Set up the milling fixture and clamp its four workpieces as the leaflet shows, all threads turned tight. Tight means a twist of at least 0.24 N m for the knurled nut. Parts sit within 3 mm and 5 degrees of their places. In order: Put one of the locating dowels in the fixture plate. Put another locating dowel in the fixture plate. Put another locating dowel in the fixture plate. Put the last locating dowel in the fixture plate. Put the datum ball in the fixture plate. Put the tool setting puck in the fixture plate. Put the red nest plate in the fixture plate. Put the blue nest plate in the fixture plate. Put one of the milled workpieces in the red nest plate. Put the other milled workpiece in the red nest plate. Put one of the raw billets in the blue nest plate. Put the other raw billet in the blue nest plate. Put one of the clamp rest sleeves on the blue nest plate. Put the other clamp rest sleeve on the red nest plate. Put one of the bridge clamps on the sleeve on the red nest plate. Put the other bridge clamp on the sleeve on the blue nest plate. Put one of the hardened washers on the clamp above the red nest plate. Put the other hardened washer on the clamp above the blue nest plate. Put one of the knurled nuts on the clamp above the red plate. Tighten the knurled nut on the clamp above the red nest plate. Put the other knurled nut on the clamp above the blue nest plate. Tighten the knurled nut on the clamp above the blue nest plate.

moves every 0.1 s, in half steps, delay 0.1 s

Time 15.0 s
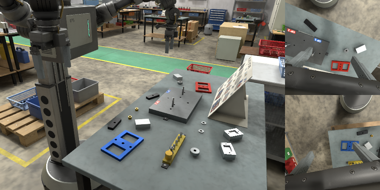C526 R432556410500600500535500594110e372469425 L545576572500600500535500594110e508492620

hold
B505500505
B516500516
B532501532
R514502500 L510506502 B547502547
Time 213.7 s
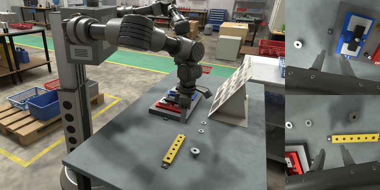C526 R553620442500600500470500405042e503527425 L563611563501600500453500412040e542510616

R594536540500506498500 L485492616
R578534536 L483494616
R560534526498504500500 L485492616e471502614
R536530516 L483492616
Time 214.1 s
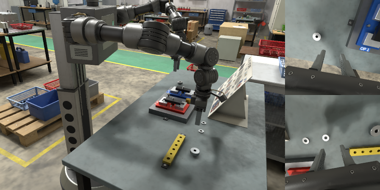C526 R571627450500600500466500406042e515535445 L560610587500600499453500412040e538509639

R518522506500502498500 L483492616e459514612
R506512500 L483492616e453518610
R500504498 L485492614
L485492614
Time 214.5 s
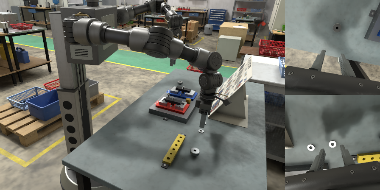C526 R574631451500600500465500406042e517538449 L557608610500600499453500412040e529512661

L485494612
L488494596
L490496578
L494496552
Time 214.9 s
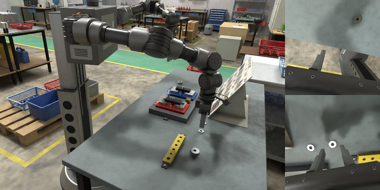C526 R574631451500600500465500406042e517538448 L555607630500600499453500412040e520513673

L496498532
L498498514
L500500506
hold
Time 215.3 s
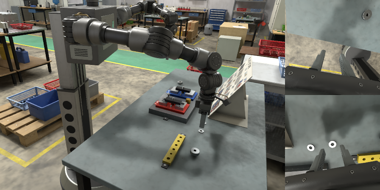C526 R574631451500600500465500406042e516538448 L554606637500600500453500412040e515514679

hold
hold
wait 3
R500500502
hold
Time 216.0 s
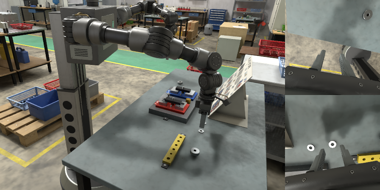C526 R574631451500600500465500406042e517538448 L554607638500600500453500412040e515514679

hold
hold
R500512500
R502526500
R500540500
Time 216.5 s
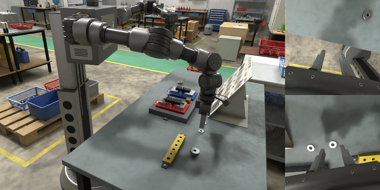C526 R574634451500600500465500406042e517540449 L554606638500600500453500412040e515514679

R502542498
R500536498
R502522500
R500510500
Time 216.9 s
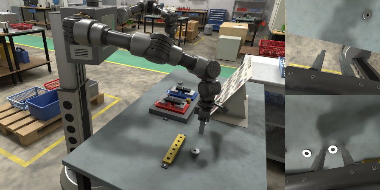C526 R575641451500600500465500406042e517546452 L554607638500600500453500412040e515514679

hold
hold
R500500500500500500460
R500500500500500500460
R500500500500500500460
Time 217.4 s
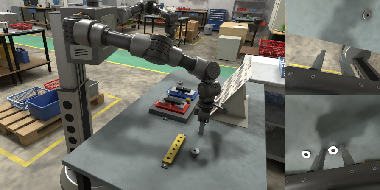C526 R575641451500600500465500406042e517546452 L554607638500600500453500412040e515514679

R500498500500500500463
hold
hold
R498500500
hold
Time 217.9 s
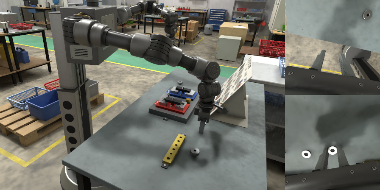C526 R575641451500600500465500406024e517546452 L554607638500600500453500412040e515514679

hold
hold
R500488500
R500472502
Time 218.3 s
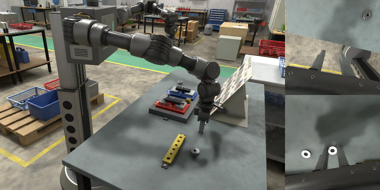C526 R574640451500600500465500406024e517545452 L554607638500600500453500412040e515514679

R492448512
R482434526500502500500
R468432550500504500500
R454446572500506502500
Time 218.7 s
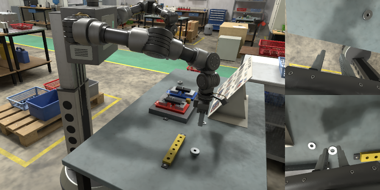C526 R571629456501600500464500407024e515536445 L554607638500600500453500412040e515514679

R446458586500508502500
R444466590500508502500e494468488
R444468592502508502500e500462504 Le500494498
R442470592502508502500e504464514
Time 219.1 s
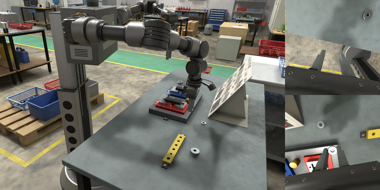C526 R560621474500600499459500409024e514529442 L554607638500600500453500412040e515514678

R442470592500508500500e508464524
R444476588500506502500e510466530
R452482578502506502500e510476530
R462494562
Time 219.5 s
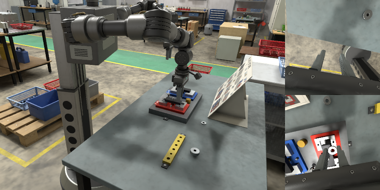C526 R549616491500600500455500411024e515522447 L554607638500600500453500412040e515514678

R476506538
R486512520500502500500
hold
R498504502
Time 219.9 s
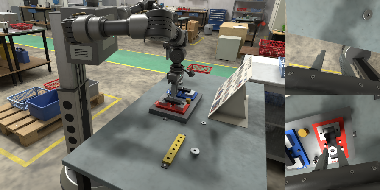C526 R546617497500600500453500412024e516523450 L554607638500600500453500412040e515514678

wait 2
R500502500
R500506500
R500510500
R500514500
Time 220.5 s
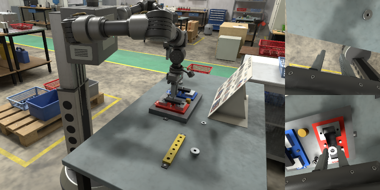C526 R546618497500600500453500412024e517524450 L554607638500600500453500412040e515514678

R500514500
R500512500
R500508500
hold
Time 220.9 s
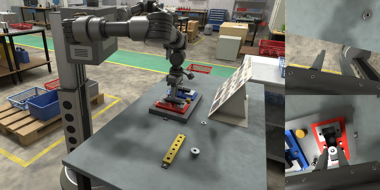C526 R546620497500600500453500412024e517526450 L554607638500600500453500412040e515514678

hold
hold
R500504502
R500508502
R500512502
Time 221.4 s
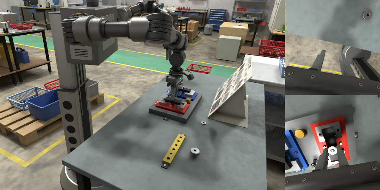C526 R546621497500600500453500412024e517527450 L554606638500600500453500412040e515514678

R500510500
R500506500
hold
hold
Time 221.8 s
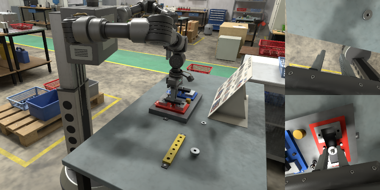C526 R546623497500600500453500412024e517528450 L554607638500600500453500412040e515514678

R500500502500500500512
hold
hold
R500500500
hold
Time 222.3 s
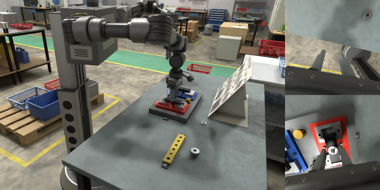C526 R546623497500600500453500412036e517528451 L554607638500600500453500412040e515514678

hold
hold
hold
R500488500
R500476500
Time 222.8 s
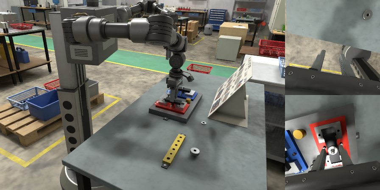C526 R546623497500600500453500412036e517527450 L554607638500600500453500412040e515514678

R506460494500502500500
R516456486498506498506
R540474468496512494500
R562502452494518490500
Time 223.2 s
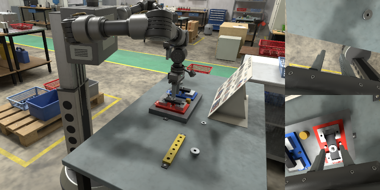C526 R550615494502600498450500414042e516522449 L554606638500600500453500412040e515514678

R576524438492524486500
R582530434490526486500
R584532434488526486500
R582532434488526486500
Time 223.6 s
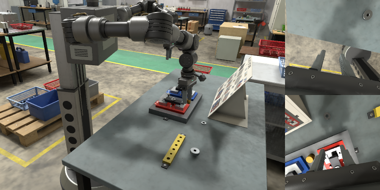C526 R566620481510599491435500424042e517527451 L554606637500600500453500412040e515514678

R574530440488522486500e512524530
R564528448490520488500
R550528458490516492500
R538528470492512494500
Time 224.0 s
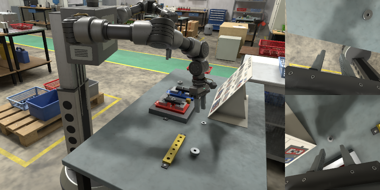C526 R579626471515597483425500434042e520533458 L554607638500600500453500412040e515514678

R522526482
R510520492498504496500
R504512498
hold
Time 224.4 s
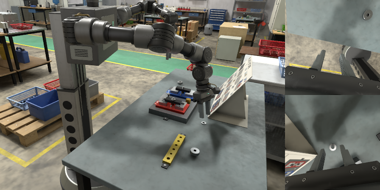C526 R582631468516597480423500436042e521537460 L554607638500600500453500412040e515514678

hold
hold
R500510498
R502524498
R504538498
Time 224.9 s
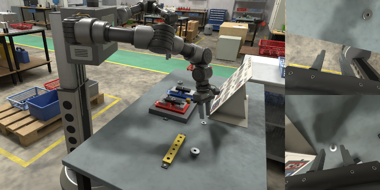C526 R582633468516597480423500436042e521539461 L554607638500600500453500412040e515514678

R506544498
R502536498
R500524500
hold
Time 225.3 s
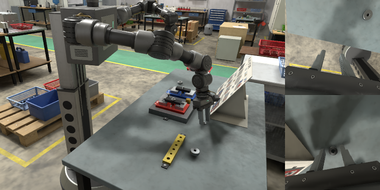C526 R583640468516597480423500437042e521544463 L554607638500600500453500412040e515514678

R500504500
hold
R500500500500500500460
R500500500500500500460
R500500500500500500460
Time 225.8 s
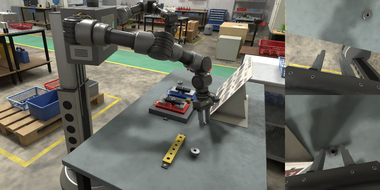C526 R583641468516597480423500436041e521545464 L554607638500600500453500412040e515514678

R498500500500500500466
hold
hold
hold
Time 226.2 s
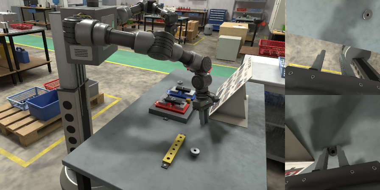C526 R583641468516597480423500436025e521545464 L554607638500600500453500412040e515514678

hold
R500486500
R500470502
R496444516500496500500
R492432536500492500500
R484436568500488500500
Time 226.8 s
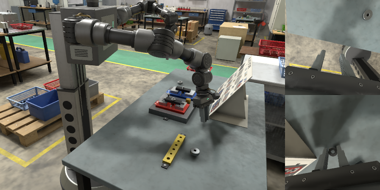C526 R583633470517597480424500435025e521537462 L554607638500600500453500412040e515514678

R478452592500486502500
R473466608500484502500e508464542
R475472614500482500500e508468550
R473474614500480500500e508478556
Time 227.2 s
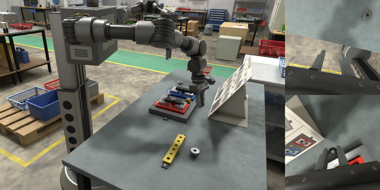C526 R578624488519597482431500428025e522530469 L554606638500600500453500412040e515514678

R471474612500480500500e506482556
R471474612500482502500
R473476610500482502500
R475476610500482500500
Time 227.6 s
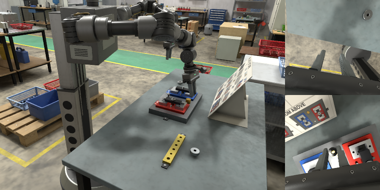C526 R573618511521597484441500419025e523527482 L554606637500600500453500412040e515513678

R476478604500482500500
R478486588500484500500
R482496568502488500500
R490506544
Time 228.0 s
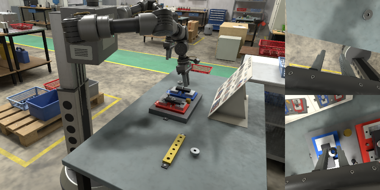C526 R568615531522597487451499413025e522525494 L554607638500600500453500412040e515513678

R496512522500496500500
R500512506500498500500
R498506502
hold
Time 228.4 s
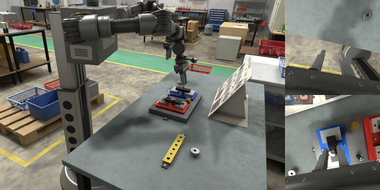C526 R567617535523597488454500411025e522527496 L554607638500600500453500412040e515513678

hold
hold
R502502498
R502504498
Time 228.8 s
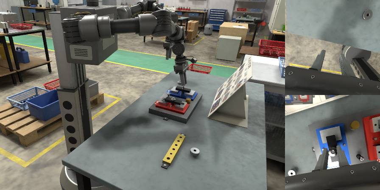C526 R567617535523597488454500411025e522527496 L554607638500600500453500412040e515513678

R500510498
R500512500
R500514500
R500512500
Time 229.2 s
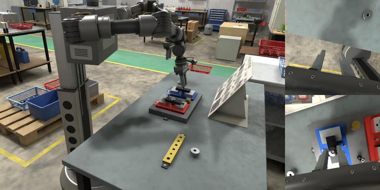C526 R568619535523597488454500411025e522528497 L554607638500600500453500412040e515513678

R498508498
hold
hold
R500500500
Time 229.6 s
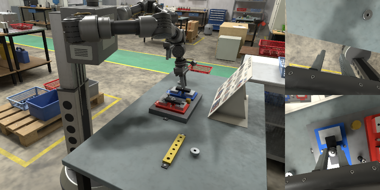C526 R568620535523597488454500411025e523529496 L554607638500600500453500412040e515513678

hold
R500502500
R500506500
R500510500
R500510500
R500508500
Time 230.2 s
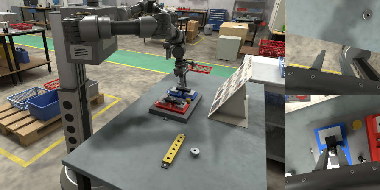C526 R568622535523597488453500411025e523530497 L554607638500600500453500412040e515513678

hold
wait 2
R500500500500500500511
hold
hold
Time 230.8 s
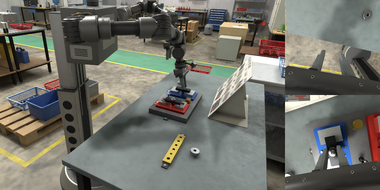C526 R568623535523597488453500411025e522531497 L554607638500600500453500412040e515513678

hold
hold
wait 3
R498486500
R498472498
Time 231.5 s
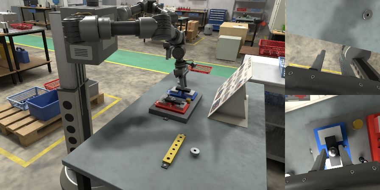C526 R568623535523597488454500411036e523530497 L554607638500600500453500412040e515513678

R498456486500496500500
R498454470500492502516
R496468438502484504500
R494490410502476506500e500476400
